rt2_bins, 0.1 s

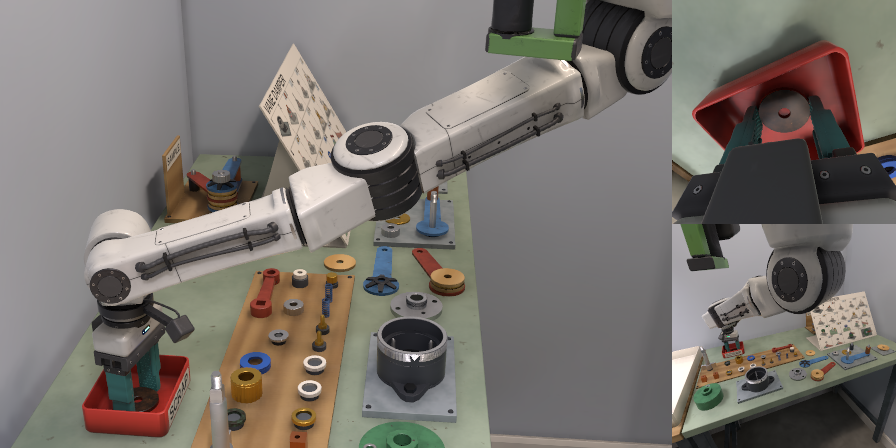R 867 379 878, 0 0 -100, 4 -100 0, 54. Base. Camera 261 1188 1603, 33 -84 -44, -93 -37 0

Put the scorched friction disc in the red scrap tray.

0 128 128 128 128 128 128 67 128 128 128
